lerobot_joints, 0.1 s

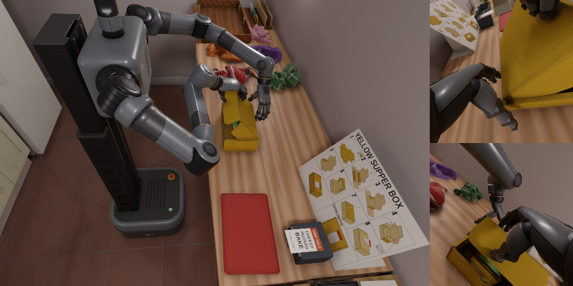R joints 52 38 -77 128 6 -85 87, 474 62 1010, 25 11 -96, 94 20 27, 58, tips 17 9 124, 27 84 124, 6 84 125, -16 84 121. L joints 64 43 -70 71 108 -63 -39, 602 109 885, -27 6 -96, -26 96 14, 96, tips 17 13 122, 29 -106 123, 6 -107 125, -18 -107 121. Torso joints 708. Base. Camera 278 -780 1743, 10 62 -78, 99 -9 6
{"right_j1.pos": 52.0, "right_j2.pos": 37.6, "right_j3.pos": -76.5, "right_j4.pos": 127.8, "right_j5.pos": 5.6, "right_j6.pos": -85.3, "right_j7.pos": 87.1, "right_grip.pos": 61, "right_thumb_x.pos": 17.1, "right_thumb_y.pos": 9.4, "right_thumb_z.pos": 123.7, "right_index_x.pos": 27.0, "right_index_y.pos": 84.2, "right_index_z.pos": 124.4, "right_middle_x.pos": 5.6, "right_middle_y.pos": 84.0, "right_middle_z.pos": 124.5, "right_ring_x.pos": -15.9, "right_ring_y.pos": 84.0, "right_ring_z.pos": 120.6, "left_j1.pos": 64.0, "left_j2.pos": 42.5, "left_j3.pos": -69.8, "left_j4.pos": 70.6, "left_j5.pos": 108.0, "left_j6.pos": -63.1, "left_j7.pos": -39.4, "left_grip.pos": 100, "left_thumb_x.pos": 16.8, "left_thumb_y.pos": 13.1, "left_thumb_z.pos": 121.8, "left_index_x.pos": 29.1, "left_index_y.pos": -106.0, "left_index_z.pos": 123.1, "left_middle_x.pos": 5.6, "left_middle_y.pos": -106.5, "left_middle_z.pos": 125.0, "left_ring_x.pos": -18.0, "left_ring_y.pos": -106.8, "left_ring_z.pos": 121.1, "t1.pos": 708.3, "forward.pos": 0.0, "left.pos": 0.0, "turn_left.pos": 0.0}

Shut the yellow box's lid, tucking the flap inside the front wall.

{"right_j1.pos": 50.2, "right_j2.pos": 36.4, "right_j3.pos": -79.1, "right_j4.pos": 126.0, "right_j5.pos": -0.4, "right_j6.pos": -86.4, "right_j7.pos": 90.5, "right_grip.pos": 61, "right_thumb_x.pos": 16.9, "right_thumb_y.pos": 9.3, "right_thumb_z.pos": 123.7, "right_index_x.pos": 26.8, "right_index_y.pos": 84.3, "right_index_z.pos": 124.4, "right_middle_x.pos": 5.6, "right_middle_y.pos": 84.1, "right_middle_z.pos": 124.6, "right_ring_x.pos": -15.8, "right_ring_y.pos": 84.1, "right_ring_z.pos": 120.6, "left_j1.pos": 64.0, "left_j2.pos": 42.5, "left_j3.pos": -69.8, "left_j4.pos": 70.5, "left_j5.pos": 108.0, "left_j6.pos": -63.1, "left_j7.pos": -39.5, "left_grip.pos": 100, "left_thumb_x.pos": 16.9, "left_thumb_y.pos": 13.3, "left_thumb_z.pos": 121.9, "left_index_x.pos": 29.4, "left_index_y.pos": -106.0, "left_index_z.pos": 123.0, "left_middle_x.pos": 5.6, "left_middle_y.pos": -106.5, "left_middle_z.pos": 124.9, "left_ring_x.pos": -17.9, "left_ring_y.pos": -106.1, "left_ring_z.pos": 121.1, "t1.pos": 708.2, "forward.pos": -0.1, "left.pos": 0.0, "turn_left.pos": 0.0}
